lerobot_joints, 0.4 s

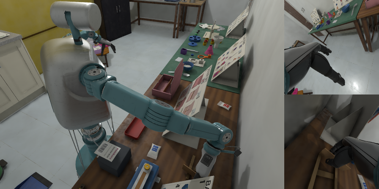R joints 97 70 -124 53 -92 94 -33, 318 -686 36, -3 -3 -100, -96 -29 4, 13, tips 15 33 124, 21 60 125, 4 61 125. L joints -36 56 54 133 66 -73 15, 348 448 138, 0 0 -100, -100 0 0, 96, tips 15 12 123, 21 -106 124, 4 -106 125. Torso joints 288. Base. Camera -34 -829 772, 37 67 -65, 87 -50 -2
{"right_j1.pos": 96.7, "right_j2.pos": 69.8, "right_j3.pos": -123.9, "right_j4.pos": 53.2, "right_j5.pos": -91.9, "right_j6.pos": 93.6, "right_j7.pos": -33.4, "right_grip.pos": 13, "right_thumb_x.pos": 14.9, "right_thumb_y.pos": 32.9, "right_thumb_z.pos": 124.3, "right_index_x.pos": 20.7, "right_index_y.pos": 60.5, "right_index_z.pos": 125.1, "right_middle_x.pos": 3.6, "right_middle_y.pos": 60.7, "right_middle_z.pos": 124.7, "left_j1.pos": -36.4, "left_j2.pos": 56.5, "left_j3.pos": 54.4, "left_j4.pos": 133.3, "left_j5.pos": 66.2, "left_j6.pos": -73.1, "left_j7.pos": 14.8, "left_grip.pos": 100, "left_thumb_x.pos": 15.1, "left_thumb_y.pos": 12.0, "left_thumb_z.pos": 123.1, "left_index_x.pos": 21.2, "left_index_y.pos": -105.6, "left_index_z.pos": 124.2, "left_middle_x.pos": 4.1, "left_middle_y.pos": -106.2, "left_middle_z.pos": 125.3, "t1.pos": 287.6, "forward.pos": 0.0, "left.pos": 0.0, "turn_left.pos": 0.0}

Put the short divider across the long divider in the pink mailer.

{"right_j1.pos": 98.8, "right_j2.pos": 70.7, "right_j3.pos": -123.6, "right_j4.pos": 53.6, "right_j5.pos": -93.2, "right_j6.pos": 95.7, "right_j7.pos": -34.6, "right_grip.pos": 14, "right_thumb_x.pos": 15.0, "right_thumb_y.pos": 32.6, "right_thumb_z.pos": 124.3, "right_index_x.pos": 20.7, "right_index_y.pos": 60.6, "right_index_z.pos": 125.1, "right_middle_x.pos": 3.6, "right_middle_y.pos": 60.8, "right_middle_z.pos": 124.7, "left_j1.pos": -36.4, "left_j2.pos": 56.5, "left_j3.pos": 54.4, "left_j4.pos": 133.3, "left_j5.pos": 66.2, "left_j6.pos": -73.1, "left_j7.pos": 14.8, "left_grip.pos": 100, "left_thumb_x.pos": 15.1, "left_thumb_y.pos": 12.0, "left_thumb_z.pos": 123.1, "left_index_x.pos": 21.2, "left_index_y.pos": -105.6, "left_index_z.pos": 124.2, "left_middle_x.pos": 4.1, "left_middle_y.pos": -106.2, "left_middle_z.pos": 125.3, "t1.pos": 287.6, "forward.pos": 0.0, "left.pos": 0.0, "turn_left.pos": 0.0}
